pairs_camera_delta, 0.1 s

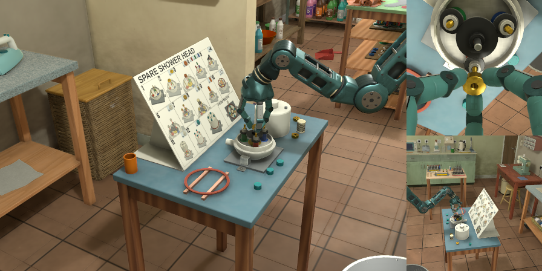R 161 -31 1365, 2 88 48, 90 19 -39, 19, tips 0 -17 152, 16 9 152, -16 9 152. Base. Camera 766, -2 -88 -48

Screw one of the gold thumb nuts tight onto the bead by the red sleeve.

position x=+1 y=+4 z=+3 rotation rx=+0.0 ry=+0.1 rz=+0.1 grip=-15 thumb thumb_x=+0 thumb_y=+10 thumb_z=-5 index index_x=-12 index_y=-7 index_z=-6 middle middle_x=+12 middle_y=-7 middle_z=-6 | base forward=+0 left=+0 turn_left=+0.0
